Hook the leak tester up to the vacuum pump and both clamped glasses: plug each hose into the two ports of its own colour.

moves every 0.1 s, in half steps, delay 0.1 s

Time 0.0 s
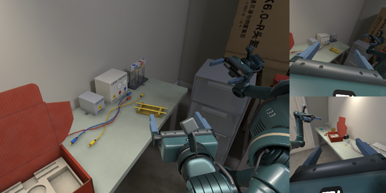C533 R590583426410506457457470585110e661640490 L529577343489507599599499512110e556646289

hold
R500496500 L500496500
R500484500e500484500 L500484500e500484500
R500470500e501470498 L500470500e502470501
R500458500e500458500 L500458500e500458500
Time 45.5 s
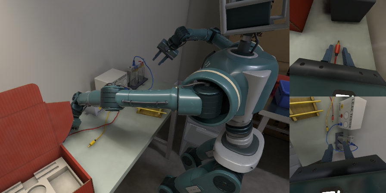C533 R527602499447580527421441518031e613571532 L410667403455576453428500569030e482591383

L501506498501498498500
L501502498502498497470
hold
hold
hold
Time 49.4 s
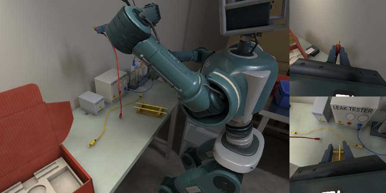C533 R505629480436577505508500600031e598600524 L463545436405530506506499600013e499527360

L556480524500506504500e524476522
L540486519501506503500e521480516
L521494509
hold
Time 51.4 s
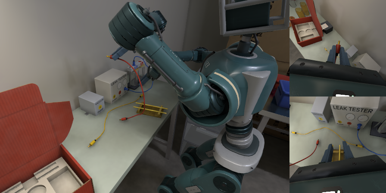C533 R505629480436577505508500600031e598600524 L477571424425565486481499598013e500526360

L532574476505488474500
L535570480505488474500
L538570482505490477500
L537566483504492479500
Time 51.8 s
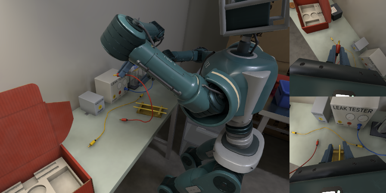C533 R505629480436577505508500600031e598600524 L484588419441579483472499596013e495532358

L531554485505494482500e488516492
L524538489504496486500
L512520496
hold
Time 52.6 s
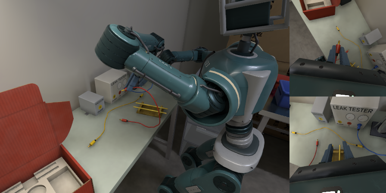C533 R505629480436577505508500600031e598600524 L492601416453587484467500595013e492537356

R494518472500502500500
R489530455500506500500
R485540438500506500500
R483546427502506501500
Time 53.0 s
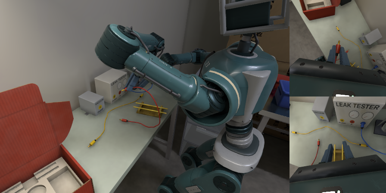C533 R504633475436577506510500600031e593603521 L492601416453586484467500595013e492537356

R482550421502508501500
R483550420500508500500e445530445
R482548421500508500500
R482546424500508500500
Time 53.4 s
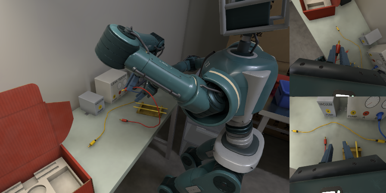C533 R499645456437577510516500599031e579612507 L492601416453586484467500595013e492537356

R485544431500506500500
R489534447499504502500
R494522465e480502473
R496510483500502500500e486490489
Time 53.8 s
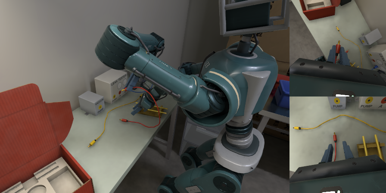C533 R496653443437577513520500598031e572616497 L492601416453586484467500595013e492537356

hold
hold
hold
R500500500
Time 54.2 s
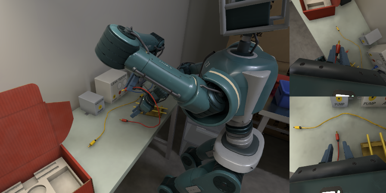C533 R496654441437577514521500598031e572615496 L492601416453586484467500595013e492537356

R494504501
R483512504
R471522505500502500500
R460532507500504500500e484492485
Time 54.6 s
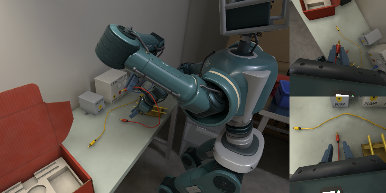C533 R492657442437577514522500598031e571615495 L492601416453586484467500595013e492537356

R460538507500504500500e481484485
R464538508e486494484
R478536505
R489532502
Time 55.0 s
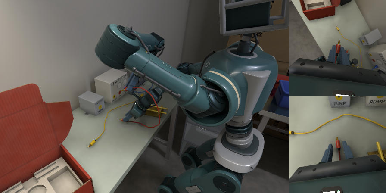C533 R485665443438577515523500597031e568614491 L492601416453586484467500595013e492537356

R494522501
R497510501499502502500
hold
hold
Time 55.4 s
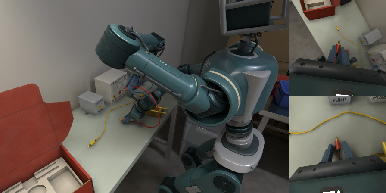C533 R484667444437576515524500597031e568616491 L492600416452586484467500595013e492537356

R500504500501500498469
hold
hold
hold
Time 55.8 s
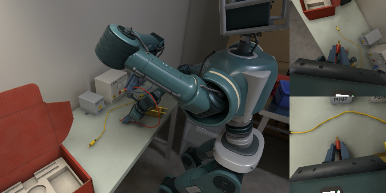C533 R484667442437576515523500597014e568616490 L492601416453586484467500595013e492537356

hold
hold
hold
hold
R504484505
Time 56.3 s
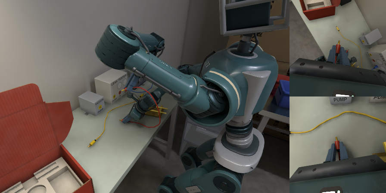C533 R484667443437576515524500597013e568616490 L492601416453586484467500595013e492537356

R508464505498502499500
R513436509492506502500
R519420519487512501500
R516424534482520502500
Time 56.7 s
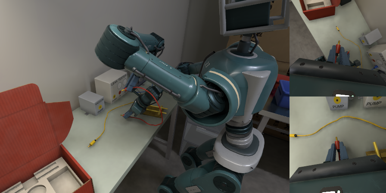C533 R487657445438577514527504596013e569613493 L492601416453587484467500595013e492537356

R512436544476526504500
R509444549475528503500
R509444549475526503500 L501500503
R509444549473526504500e523488534 L498500511500502500500
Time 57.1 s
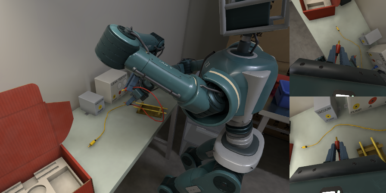C533 R489642455438578512546523586013e574610503 L492601416453586484467500595013e492537357

R510444551473528504500 L495502518500506500500
R508444550475528503500 L495502523502508501500
R509446549473526502500 L494502527501510503500
R510446547475526503500 L493506536501514503500
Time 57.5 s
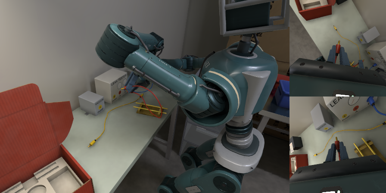C533 R491631465439578509559538571013e578608508 L491601420451586486472499596013e492537359

R511446550473528504500 L492510545501516503500
R511448550473526504500 L490514548501516503500
R511450550475526503500 L490516548501518503500
R511454553475526503500 L492522549502520504500
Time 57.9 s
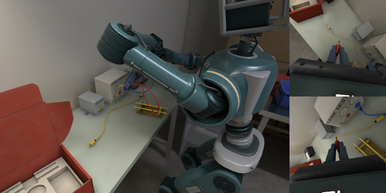C533 R494619476438578505570553548013e583607513 L489603430448585492483499599013e491537366

R511456553475526503500 L493528548502518504500
R513458554473528504500 L495534549500518504500e498508539
R513460554473528504500 L494536546500518504500
R515464555475528503500 L496538543502518504500
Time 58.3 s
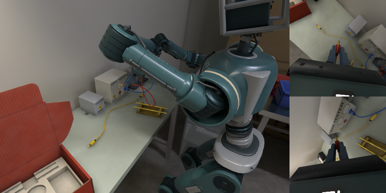C533 R497608489436577502576562518013e589606518 L487611442444583500499499600013e490540376

R516466553475526503500 L497540541503516502500
R517470554473526504500 L498542539501516503500
R520474558473528504500 L500542540501516503500
R519478560475528503500 L500542540501516503500
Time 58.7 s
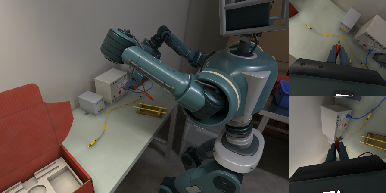C533 R500602499435576500576565493013e592605520 L486619449443582507510498600013e490544381

R519480560475526503500 L500540540501514503500
R521484559473526504500 L502540542501514503500
R524488563472526503500 L503540543501516503500e503520535
R525494564473526502500 L503540543502516504500e505520537
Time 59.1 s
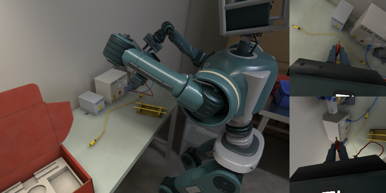C533 R505598512433574498570563465013e598606522 L486628458442581513521499598013e489550389

R525498564475528503500 L503540543502514504500e505526537
R522500562473528504500 L506540542501514503500e506526535
R522500562473526504500 L505538544501514503500
R519502560475526503500 L505536544502514501500
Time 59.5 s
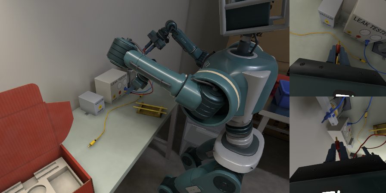C533 R510598526430572497559554440013e604607524 L487636468442579520531499595013e491555397

R516502560475528503500 L503538543502514501500
R509504556475528503500 L503538543501514503500
R507506555475528503500 L502536542501514503500
R501508550475526505500 L500532540501512503500
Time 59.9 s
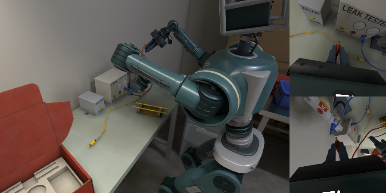C533 R513598541428570497541539418013e608608525 L487645478443578527542500591013e493563406

R495512549475526505500 L498534539501510503500
R485516545475526503500 L494530539502508501500
R477520540475528503500 L489526536502506501500
R470524535473528504500 L487524535e514522523
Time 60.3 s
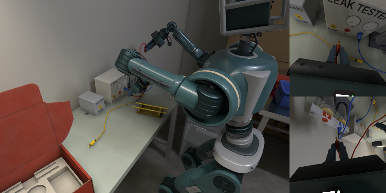C533 R511601550426567498525525406013e607609525 L486651486444577530547500588013e494568410

R466528535473526504500 L487522532500502500500e515516521
R466534542476526504500 L489516528e511518516
R471540545479522503500 L489514521500502500500e507520512
R481542540487514501500 L488512518e506516509
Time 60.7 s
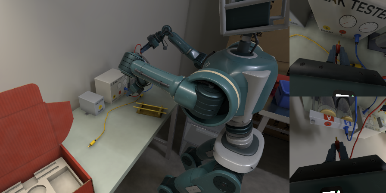C533 R504608558424565500506506400013e602609522 L483656492444577531549500587013e497572414

R493538533 L489510517e506514509
R498522518 L495504508e504504505
R501508506 L499500502
hold
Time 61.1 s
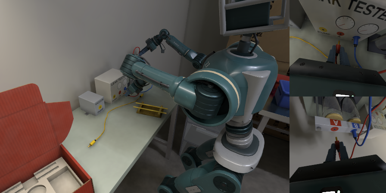C533 R502615564424565500501502400013e599609521 L481657495444577532549500587013e498575416

L500500500
R500502500 L497500501
R502514501496500502500 L487502509500502500500
R503528502493500503500 L477504514
R503532502494500501500 L475504517500502500500
